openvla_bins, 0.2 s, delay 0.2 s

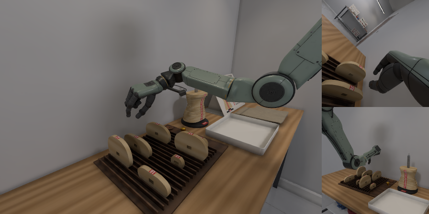R -113 30 623, -45 84 30, -76 -19 -62, 12, tips 19 34 149, 20 78 150, 8 53 89, -13 49 80. Camera 416, -2 -95 -31

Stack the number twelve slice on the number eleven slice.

117 135 116 132 124 106 27 128 128 128 128 128 128 128 128 128 128 128 128
